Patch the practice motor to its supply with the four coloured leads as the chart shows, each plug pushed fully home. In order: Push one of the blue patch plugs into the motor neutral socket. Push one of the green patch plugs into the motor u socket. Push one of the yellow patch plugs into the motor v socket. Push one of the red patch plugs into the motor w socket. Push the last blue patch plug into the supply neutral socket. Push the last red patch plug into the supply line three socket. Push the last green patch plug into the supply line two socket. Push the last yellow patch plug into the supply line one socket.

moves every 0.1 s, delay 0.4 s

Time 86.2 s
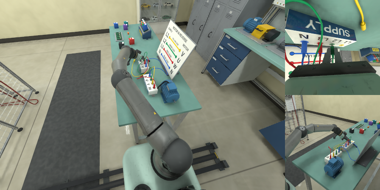C553 R504643461557563553432499574012e475590342

hold
R500504500
R500500500e500500500
R500499500
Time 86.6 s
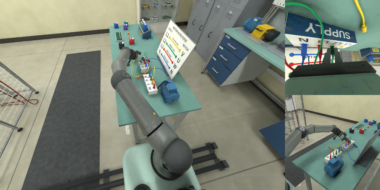C553 R504644461557562553432499574012e474591342

hold
hold
hold
hold
R499498500
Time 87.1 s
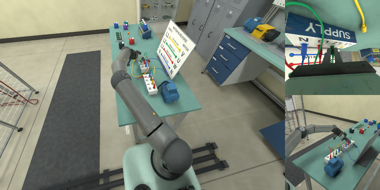C553 R504645461557564552432499574012e474591341

hold
hold
R499498500500500500510
hold
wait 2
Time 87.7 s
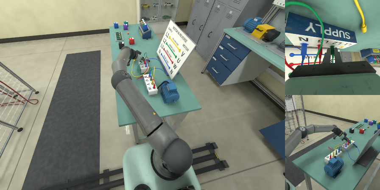C553 R504645461557564552433500574012e475591341

hold
hold
hold
hold
R501502499
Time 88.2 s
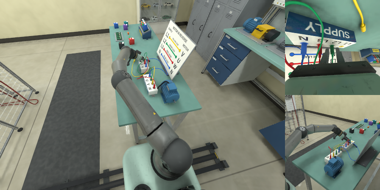C553 R504644461557564552433500574022e475591341

hold
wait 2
R496495497
R491489492
R487481488
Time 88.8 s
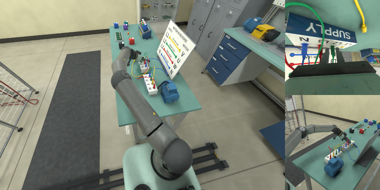C553 R504645461557564552433500574022e475591341

R487474488
R491469492501501501500
R496468497503502503500
R497477501507506509500
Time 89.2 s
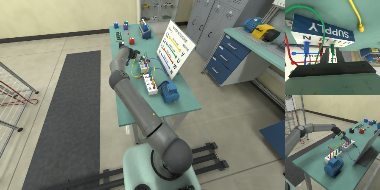C553 R501640458557564552433500574022e472587338

R494490503511510516506
R492498504516515523500
R492500504520518528500
R491500504520520532500
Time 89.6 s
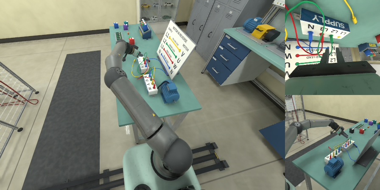C553 R498628456555565553436491576022e471580335

R489500504519522534500
R489501504517522534500
R490501504516522535500
R491500504514523536500
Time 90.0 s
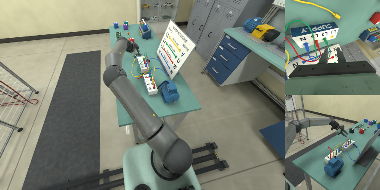C553 R494627458542569559470449581028e471577333

R490500504512523536500
R490500504510523536500
R490500503509523537500
R490501503507523538500
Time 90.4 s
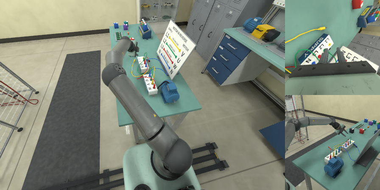C553 R489627460526572565530430565028e471573332

R490502504505522537500e507494502
R491510503502520533500
R492520503501517528500
R494529502501512520500
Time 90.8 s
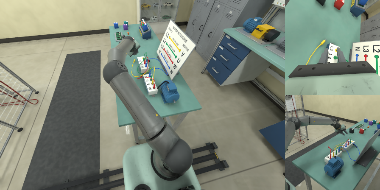C553 R484627461507572569587462531028e474569332

R497533501500507512500
R499528500500503506500
R500517500
R500508499
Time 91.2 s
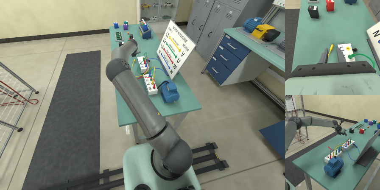C553 R482635462497571570599495510028e476570334

hold
hold
hold
hold
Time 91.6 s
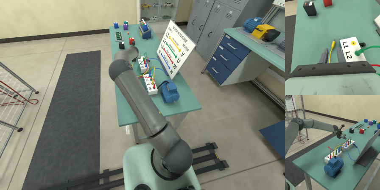C553 R481644462495571571600500507028e478572336

hold
hold
R499499501
hold
R500500500
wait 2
R500502506500500500496
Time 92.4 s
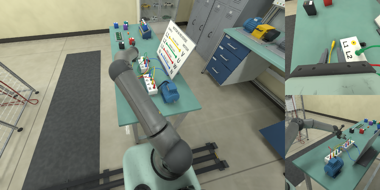C553 R481644463495571571600500508028e478572336

R500506514
R499517523500501500500
R500525527
R500528522
R500523513
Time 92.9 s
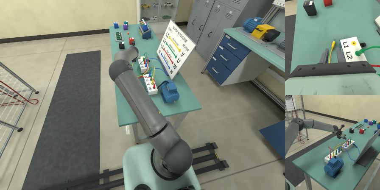C553 R481645465495571571600500507024e478575338

R499514506
R500507502
R500502500
hold
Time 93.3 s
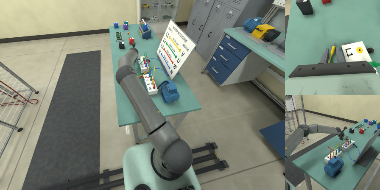C553 R481656474496571570600500507024e482590346

R500500500500500500491
hold
hold
hold
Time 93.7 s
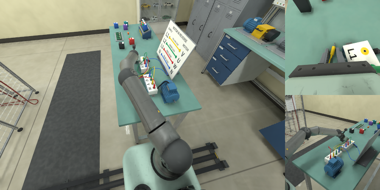C553 R481658475495571571600500507024e482591346

R500500500500500500493
R500500500500500500493
R500500500500500500494
R500500500500500500494
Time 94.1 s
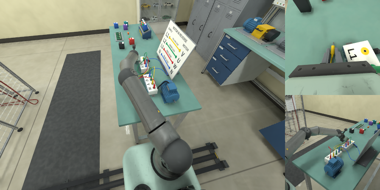C553 R481658475495571571600500507015e482591346

R500500500500500500494
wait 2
R500491500
R500479500
R501461499
R502450499500499499500
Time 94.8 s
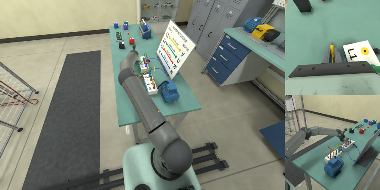C553 R481658475495571571600500507012e482591346

R504447499500496494500
R506455500499491487500
R509471499499485478500e500495498
R512487499498480470500
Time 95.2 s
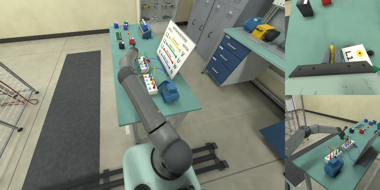C553 R481645475495571571600500507012e483583344

R511497498497476465500
R513499499496474464500
R513500498494474464500
R513501498492474463500
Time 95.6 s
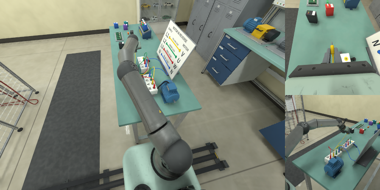C553 R485628474503572569591469528012e483580343

R512500498490474464500
R512500498489474465500
R513500498487474465500
R512500498486474465500
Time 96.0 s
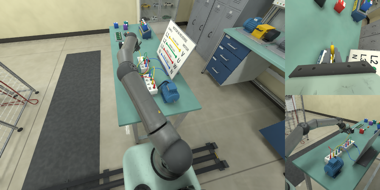C553 R491628473517573566544434562012e483581344

R513500498484474466500
R512500497483474467500
R511502498483475469500
R508505498483478472500
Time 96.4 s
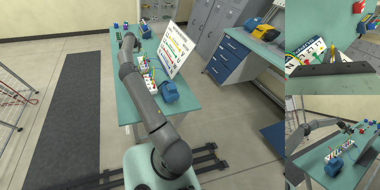C553 R496628472531573561480442579012e485584346

R506514499486484479500
R503521499491489487500
R501521500495494493500
R499514500
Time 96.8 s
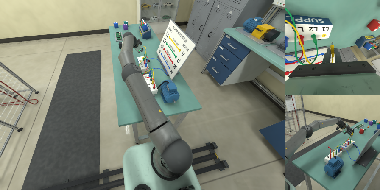C553 R501629472542571557436479574012e488588349

R501508500
hold
hold
hold
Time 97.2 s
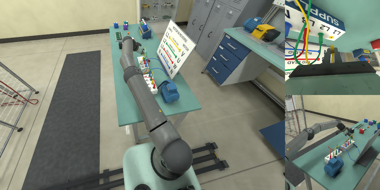C553 R502637471546570554424500565012e489593350

hold
hold
hold
R500503500
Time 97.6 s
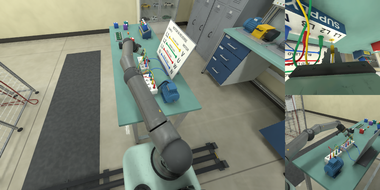C553 R502638471546570554424500565012e488593350

R500506500
R500507500
R500506500
hold
hold
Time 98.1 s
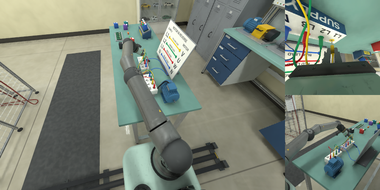C553 R502639471546570554424500565012e488594350

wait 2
R500506500
R500510500
R500513500
R500512500
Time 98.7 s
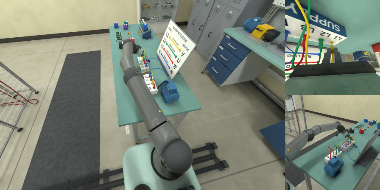C553 R502640471546570554424500565012e488595350

R500512500
R501513500
hold
R500508500
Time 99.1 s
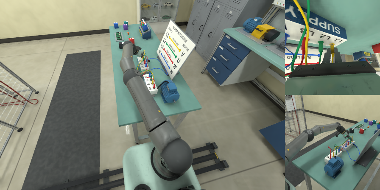C553 R502643471547569555424499565012e487596350

R500504500
R501500500
hold
R500499500
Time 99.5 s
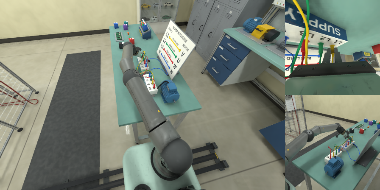C553 R502644471547569555424499565012e487596350

hold
hold
R500499500500500500510
hold
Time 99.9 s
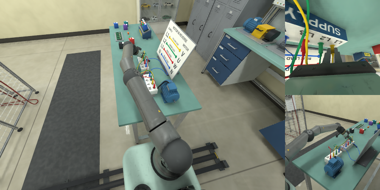C553 R502644471546570554424500565012e487596350

R500500500
hold
hold
hold
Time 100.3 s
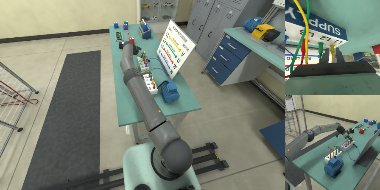C553 R502643471546570554424500565022e488596350

R497496496
R494490492
R489482488e482485487
R488476486499500500500
R484469484497500502500
R483462482495500504500
R480458479493500506500
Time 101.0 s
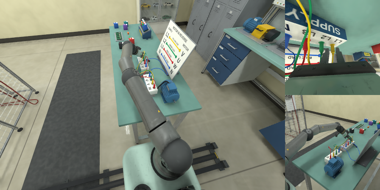C553 R499639468546570554424500565022e483592347

R477457478492500507500
R482467483493500505500
R489479489496500503500
R495491495498500502500
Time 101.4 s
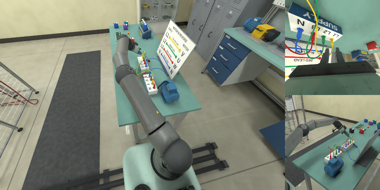C553 R493626461543575550424500565022e480580342

R498497498
hold
hold
hold
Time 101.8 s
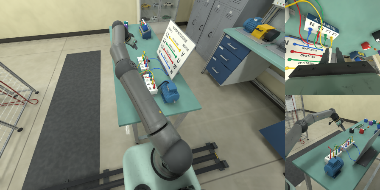C553 R486613455537581544424500565022e483574341

hold
hold
hold
hold
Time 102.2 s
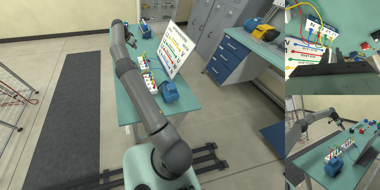C553 R486613455537582544424500565022e483575341

hold
hold
hold
hold
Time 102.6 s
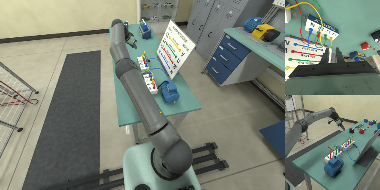C553 R486613455537582544424500565022e483575341

hold
hold
hold
hold
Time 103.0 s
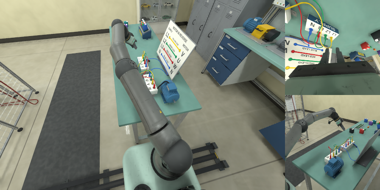C553 R486613455537582544424500565022e483575341

done
